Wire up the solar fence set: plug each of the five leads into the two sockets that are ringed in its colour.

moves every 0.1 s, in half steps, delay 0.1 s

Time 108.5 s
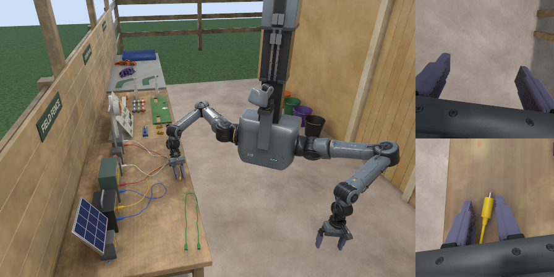C530 R455779614522580445407500462031e490702705 L636779481489599489401489503094e699680527

hold
hold
hold
R500498498
R498482498
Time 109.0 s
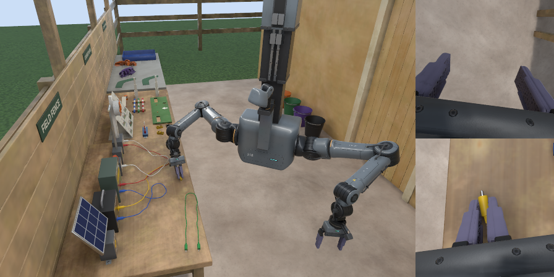C530 R455779614522580445407500462013e490702705 L636779481489599489401489503094e699680527

R498464498500504500500
R497458495500514500500
R495460491500522500500e527506509
R494466489500520500500e519512507
R492476487498512500500
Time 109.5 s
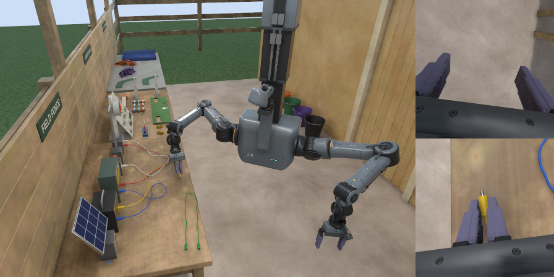C530 R454769613516581443404500473012e494702707 L636779481489599489401489503094e699680527

R495486493498506500500
hold
R500500500
hold
hold
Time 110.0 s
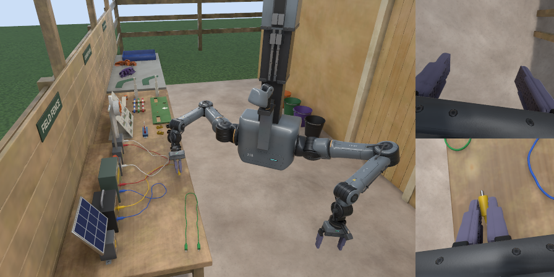C530 R454767611513580442403500477012e495703707 L636779481489599489401489503094e699680527

hold
R494484487
R488466472500502500500
R481446454502508498500
R476434439500514498500
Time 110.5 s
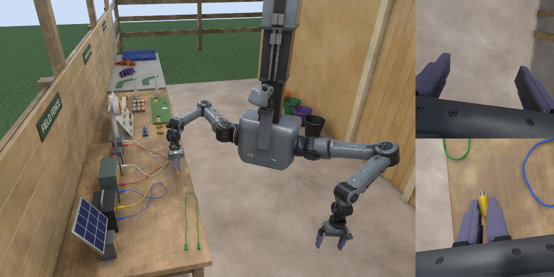C530 R451760606512580442402500480012e489702705 L636779481489599489401489503094e699680527

R470436422500522498500e430508468
R468448412499530496500
R467466407499536496500
R468484410499538496500
R470496410499538496500
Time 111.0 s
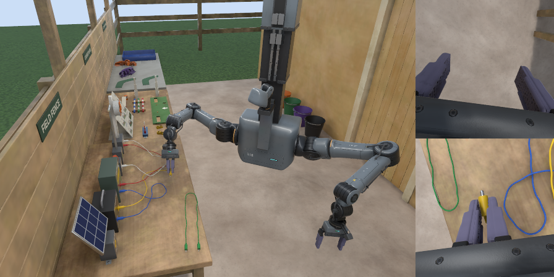C530 R443748582498580440400504509012e469702693 L636779481489599489401489503094e699679527

R470504410499538496500e423500426
R471506408499538496500e422502418
R471508408499538496500e426502411
R470508410499538496500
R470508410498538498500
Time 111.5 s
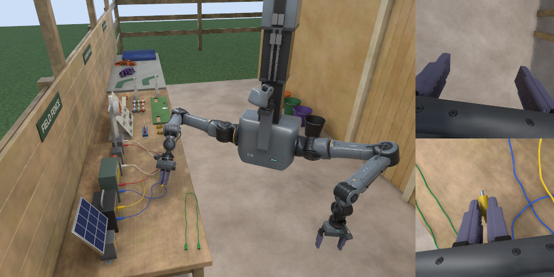C530 R435750556481580443410509543012e448702668 L636779481489599489401489503094e699680527

R471506408496538497500
R470508410497538495500
R470508410496538497500
R470508410496538497500
R470508410496538497500e488502376
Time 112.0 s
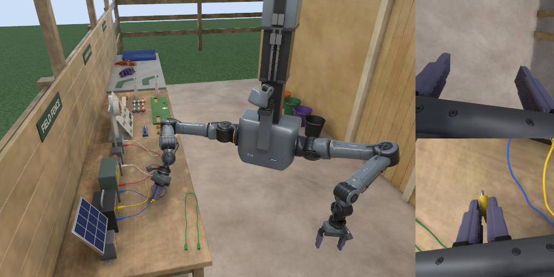C530 R427752530464580451432514572013e438704635 L636779481489599489401489503094e699680527

R470508410496538497500e498496378
R470506410496538497500e504488377
R470508410496538497500e516470379
R467508407496536499500e527460377
R463508407496536501500e538474379
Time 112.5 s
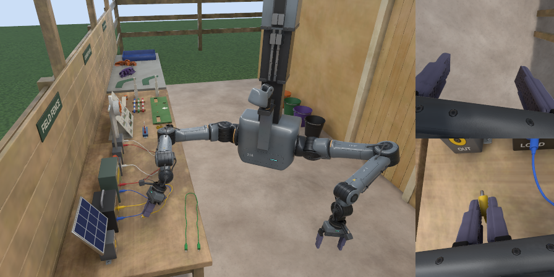C530 R419754505451579464462518591013e441699602 L636779481489599489401489503094e699680527

R454518409496530499500e544494384
R449532418498524500500e551508401
R443542438498516502500
R442546458498508502500
R451540476
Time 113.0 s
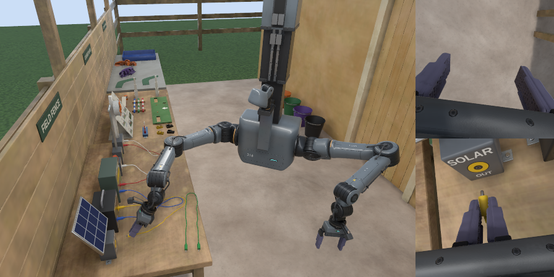C530 R406763484445579472481520596013e454701576 L636779481489599489401489503094e699680527

R465528488
R481516495
hold
hold
hold
R488498500
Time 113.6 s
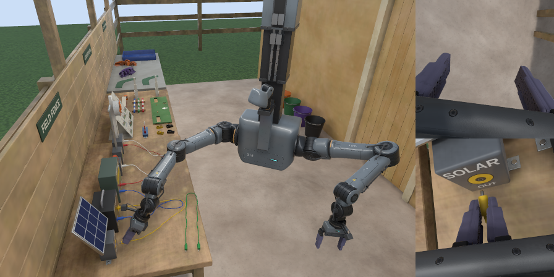C530 R402767482445578472480520596013e456704573 L636779481489599489401489503094e699680527

R478498498
R474498496
R476498496500502502500
R478496500499502504500
R473494502499502504500
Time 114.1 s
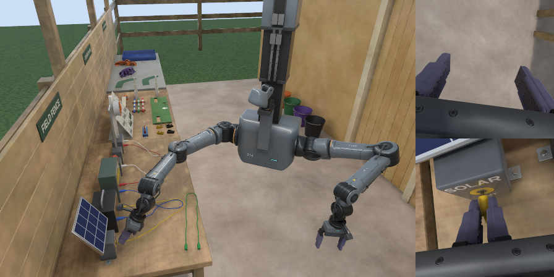C530 R397767482444578472481520596013e459704571 L636779481489599489401489503094e699680527

R465492502499502506500
R463492502499504506500
R463490504
hold
R469490505
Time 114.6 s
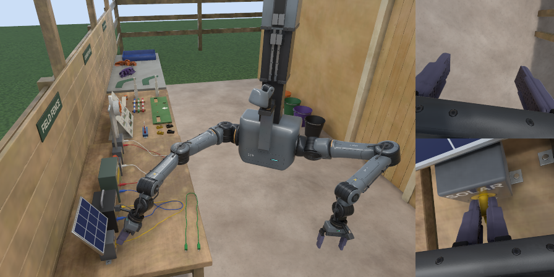C530 R395767481445579472480520596012e460704569 L637778481489599489401490502094e699680527

hold
hold
hold
hold
R477494504499504506500
R487498504499502504500
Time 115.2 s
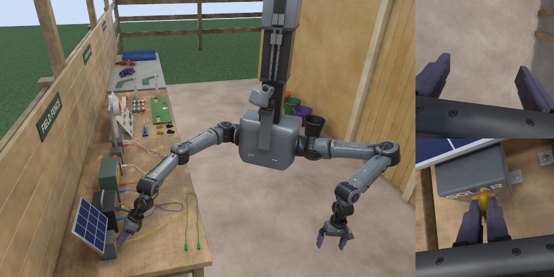C530 R395767481445579472480520596012e460704569 L637778481489599489401490503094e699680527

R496500501500500502500
R502502502500500500500
R504502503
hold
hold
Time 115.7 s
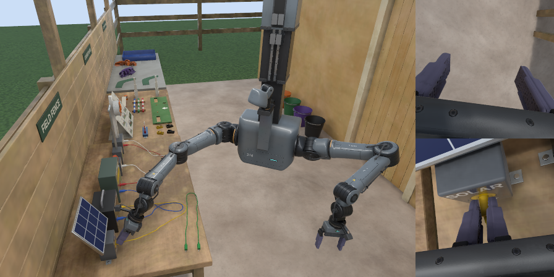C530 R395767481445578472480521596012e459704570 L635779481489599489401489503094e699680527

R504502503502500498515
hold
hold
hold
hold
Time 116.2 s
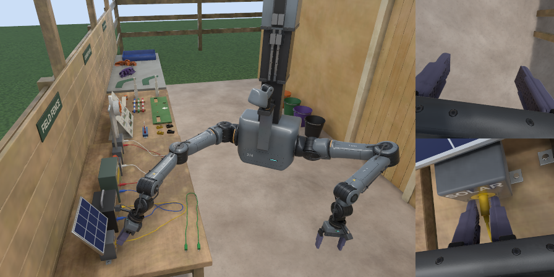C530 R396767481445579472480520596027e459704569 L636779481489599489401489503094e699680527

hold
R502498498
R512486502
R524470504
R537452506500498500500
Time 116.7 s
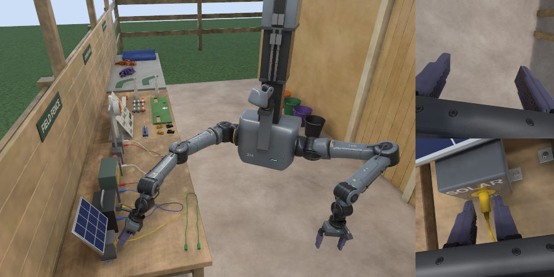C530 R398765482445579473480520596027e458702571 L636779481489599489401489503094e699680527

R555446509500494500503
R571454512502484500500
R581470513504472499500
R577488513506466499500
R569500512508462499500
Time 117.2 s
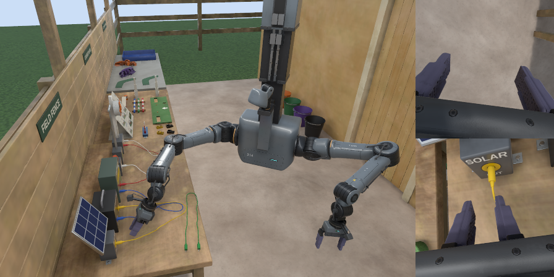C530 R416753485450579465465518592030e450697583 L636779481489599489401489503094e699680527

R566506507506462499500
R566506507506464501500
R565506509506464501500
R563506509506462501500
R563506509506462501500
